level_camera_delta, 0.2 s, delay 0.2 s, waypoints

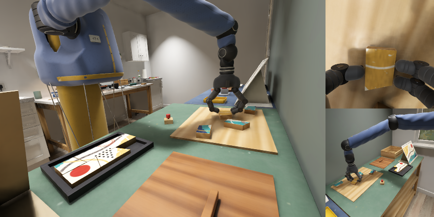R 278 212 671, -1 100 0, 96 1 -26, 49, tips 0 -37 159, 15 35 160, -15 35 161. Camera 242, -2 25 97, 100 7 0

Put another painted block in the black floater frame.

R500502501500500498495t500504500i500496500m500496500
